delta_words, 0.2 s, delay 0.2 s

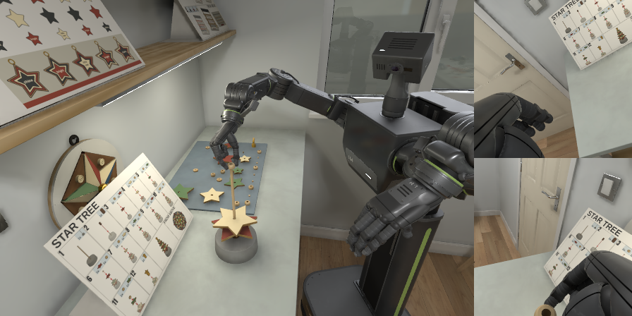R -37 392 657, 26 87 -41, -87 3 -49, 9, tips 13 23 105, 13 52 105, 6 37 55, -8 35 49, -18 34 45. L 223 359 344, 0 100 0, 99 0 15, 81, tips 13 10 103, 18 -89 104, 3 -90 105, -11 -90 102, -24 -88 86. Base. Camera 704, -2 49 87, 100 5 0

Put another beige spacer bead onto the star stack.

R down 34 tipaway 0 close 9t501506499i501495499m500500500r500500500l500500500 L right 0 B500500500
